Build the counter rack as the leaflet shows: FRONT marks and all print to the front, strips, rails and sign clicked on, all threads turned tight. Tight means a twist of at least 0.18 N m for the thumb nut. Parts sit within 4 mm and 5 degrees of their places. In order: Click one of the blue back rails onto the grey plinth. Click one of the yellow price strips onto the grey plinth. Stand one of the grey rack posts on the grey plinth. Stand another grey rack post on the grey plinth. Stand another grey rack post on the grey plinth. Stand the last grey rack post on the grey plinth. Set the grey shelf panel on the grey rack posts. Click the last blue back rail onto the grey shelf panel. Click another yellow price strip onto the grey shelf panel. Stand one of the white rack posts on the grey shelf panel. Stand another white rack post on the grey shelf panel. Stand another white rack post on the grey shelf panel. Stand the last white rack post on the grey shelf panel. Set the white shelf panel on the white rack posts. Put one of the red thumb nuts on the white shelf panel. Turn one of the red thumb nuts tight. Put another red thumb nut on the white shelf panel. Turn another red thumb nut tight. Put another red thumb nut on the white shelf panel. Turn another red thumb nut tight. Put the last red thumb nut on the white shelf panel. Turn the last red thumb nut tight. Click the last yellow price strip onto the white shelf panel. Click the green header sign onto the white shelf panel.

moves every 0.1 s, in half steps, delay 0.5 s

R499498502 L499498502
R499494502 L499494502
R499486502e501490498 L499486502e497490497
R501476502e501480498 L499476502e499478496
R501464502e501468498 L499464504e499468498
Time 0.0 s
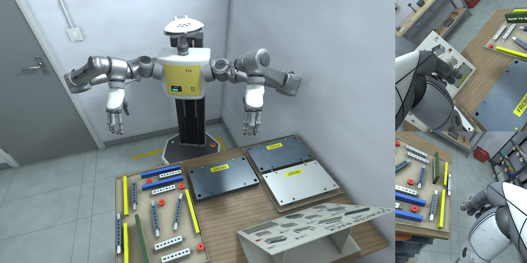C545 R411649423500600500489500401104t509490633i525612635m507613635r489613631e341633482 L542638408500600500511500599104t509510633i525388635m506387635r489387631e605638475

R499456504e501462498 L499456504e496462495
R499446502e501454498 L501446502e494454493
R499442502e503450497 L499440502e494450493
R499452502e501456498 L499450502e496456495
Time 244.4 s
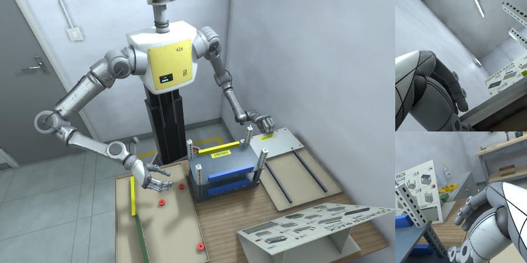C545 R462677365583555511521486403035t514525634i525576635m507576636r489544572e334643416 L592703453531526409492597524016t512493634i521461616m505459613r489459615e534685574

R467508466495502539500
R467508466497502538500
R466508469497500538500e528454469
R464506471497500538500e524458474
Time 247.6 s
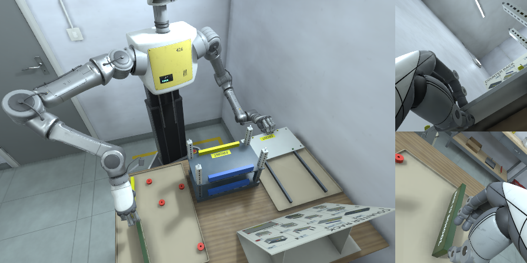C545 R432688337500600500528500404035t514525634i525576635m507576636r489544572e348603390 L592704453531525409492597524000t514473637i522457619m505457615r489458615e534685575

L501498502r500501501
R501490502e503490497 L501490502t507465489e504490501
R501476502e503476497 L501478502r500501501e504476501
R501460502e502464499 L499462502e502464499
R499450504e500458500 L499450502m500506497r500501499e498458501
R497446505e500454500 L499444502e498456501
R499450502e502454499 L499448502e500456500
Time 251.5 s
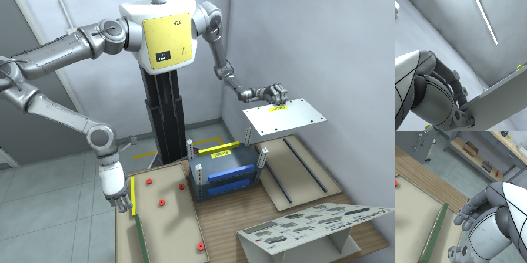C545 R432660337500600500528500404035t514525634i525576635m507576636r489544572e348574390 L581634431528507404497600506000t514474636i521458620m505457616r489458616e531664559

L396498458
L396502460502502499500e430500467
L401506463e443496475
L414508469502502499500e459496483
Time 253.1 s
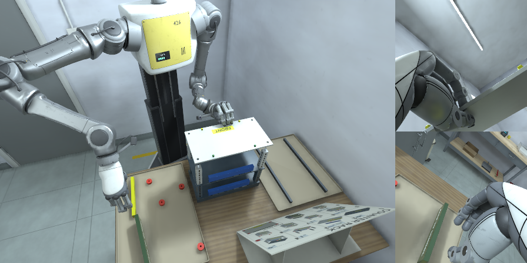C545 R432660337500600500528500404035t514525634i525576635m507576636r489544572e348574390 L522637403527509404498600508000t514474636i521458620m505457616r489458616e491670538

L501508502e513502500
L501508504e510502499
L501508504498498501500e508502500
L499508504
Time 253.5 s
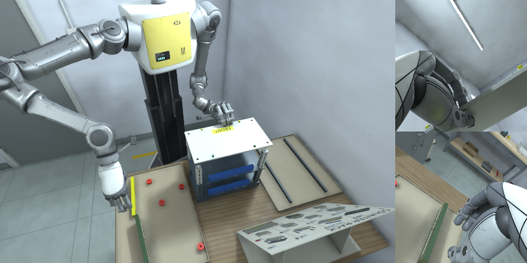C545 R432660337500600500528500404035t514525634i525576635m507576636r489544572e348574390 L521638403527509404498600508000t514474636i521458620m505457616r489458616e492670539

L499508502
L501510504
L501510504
L501508504
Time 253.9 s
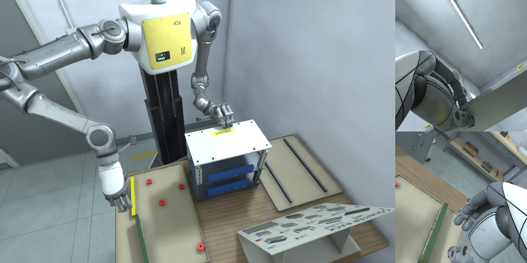C545 R432660337500600500528500404035t514525634i525576635m507576636r489544572e348574390 L522641403527510404497600509000t514474636i521458620m505457616r489458616e494670539

L501504502
L501504502
L499508504
L501510504
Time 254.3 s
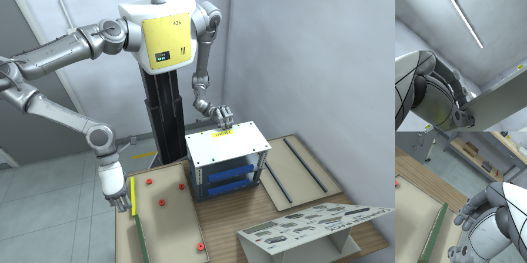C545 R432660337500600500528500404035t514525634i525576635m507576636r489544572e348574390 L522643403528510404497600509000t514474636i521458620m505457616r489458616e495670540

L501510504
L501508504
L501508504
L501504504
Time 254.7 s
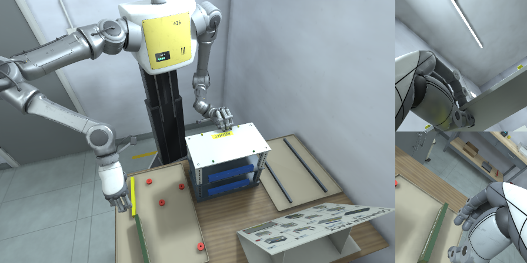C545 R432660337500600500528500404035t514525634i525576635m507576636r489544572e348574390 L522645403528509404497600509000t514474636i521458620m505457616r489458616e496670540

hold
hold
Lt499505499i500501500m500501500r500501498
Lt496525498i500501500r500502497
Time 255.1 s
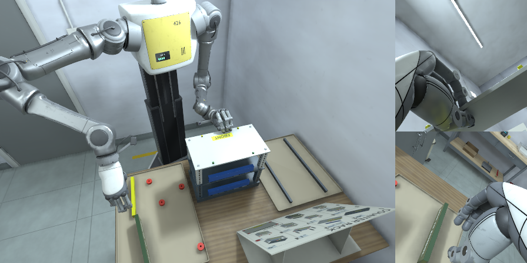C545 R432660337500600500528500404035t514525634i525576635m507576636r489544572e348574390 L522647403528509404497600509000t514474636i521458620m505457616r489458616e498670541

Lt496527497i500499500r501502497
L501502502500500500500i500499500
Lt499506499
Li500501500r500503499
Lt500498500
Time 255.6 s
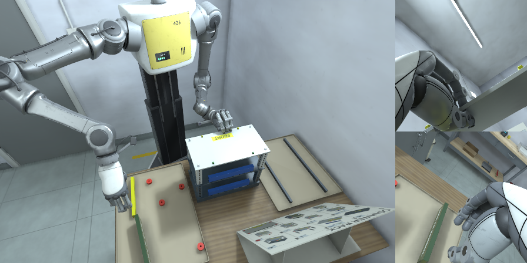C545 R432660337500600500528500404035t514525634i525576635m507576636r489544572e348574390 L522648403528509404497600509002t514476636i521458620m505457616r489458615e498670541

Lr500504499
hold
Lr499503499
Lm500499500r499503498
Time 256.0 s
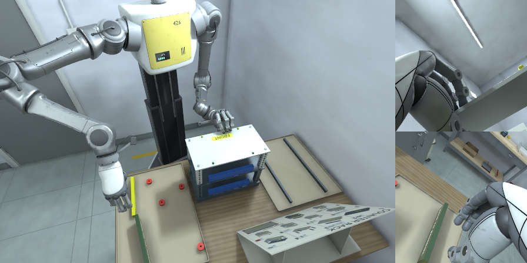C545 R432660337500600500528500404035t514525634i525576635m507576636r489544572e348574390 L522648403528509404497600509026t510500634i522457620m505457616r489458614e498670540

Lr500502498
R501500504t500501500 Lr500502497
R506506507500494500500 Lr500501496
R510516512501486502500
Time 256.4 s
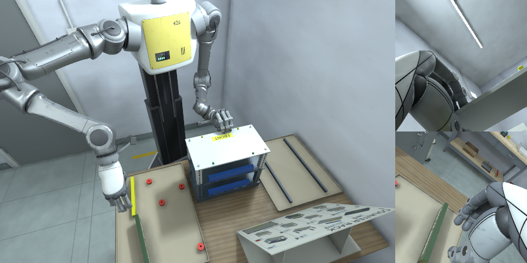C545 R432660337500600500528500404035t514525634i525576635m507576636r489544572e348574390 L521648403528509404497600509024t511498633i522458620m505458616r489459615e498670540

R515530516501480502500
R518540520500474500500 Lr501502499
R521546523502468499500 Lr501502501
R524548526502464499500 Lr501503502
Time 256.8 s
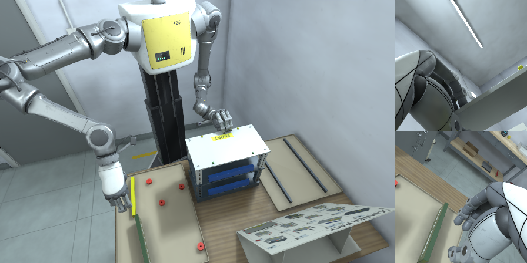C545 R432660337500600500528500404035t514525634i525576635m507576636r489544572e348574390 L522648403528509404497600509024t511498633i522458620m505457616r489459615e498670540

R524550526500464500500
R525550528500464500500 Lr500504500
R524550526499464498500 Lr500504498
R525550528501464498500 Lr500503496
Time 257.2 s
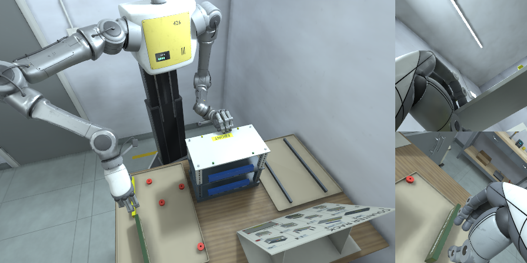C545 R436667340499600501543501410034t514526634i525576635m507576636r489544572e349577390 L522648403528509404497600509025t511498633i522458620m505457616r489458614e498670540

R524552531500464500500 Lr499502495
R526550532499464498500 Lr499500496
R527554536499466498500 Lr499500496
R528554538499466498500 Lr500501497
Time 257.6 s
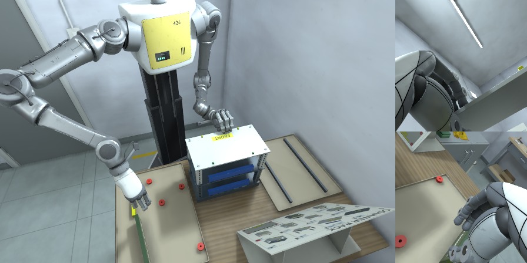C545 R441678345499600501566502425034t514526634i525576635m507576636r489544572e351583389 L521648403528509404497600509025t511498633i522458620m505457616r489459617e498670540

R525554536498470499500
R521548529498474499500 Lr500502500
R515540521498482501500 Lr501503502
R510530512500488500500 Lr501504501
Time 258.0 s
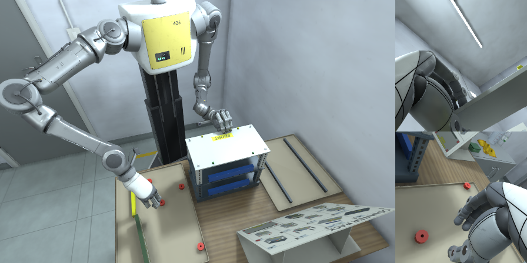C545 R446690351499600501583501445034t514526634i525576635m507576636r489544572e354590387 L522648403528509404497600509025t511498633i522458620m505457616r488458614e498670540

R504518507 Lr501504501
R501504504
Lr500503498
Lr500503496
